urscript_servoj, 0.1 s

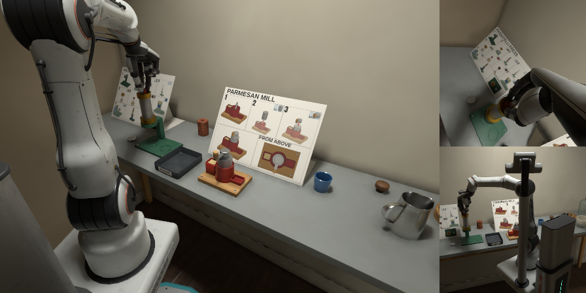R joints -19 0 98 -22 54 0, 614 187 1100, 0 1 -100, 99 15 0, 15, tips 22 48 176, 33 86 178, 8 83 178, -14 61 79, -31 60 72. Torso joints 434. Base. Camera -266 -343 1388, 84 20 -51, 22 -98 -1
servoj([-0.3258, -0.0050, 1.7090, -0.3868, 0.9393, -0.0061])
rq_move(226)
set_thumb([0.022, 0.048, 0.176])
set_index([0.033, 0.086, 0.178])
set_middle([0.008, 0.083, 0.178])
set_ring([-0.014, 0.061, 0.079])
set_little([-0.031, 0.060, 0.072])
set_torso([0.434])
set_base([0.000, 0.000, 0.0000])

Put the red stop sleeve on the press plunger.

servoj([-0.3255, -0.0046, 1.7099, -0.3864, 0.9383, -0.0059])
rq_move(219)
set_thumb([0.022, 0.045, 0.176])
set_index([0.034, 0.088, 0.178])
set_middle([0.008, 0.086, 0.178])
set_base([0.000, 0.000, -0.0001])
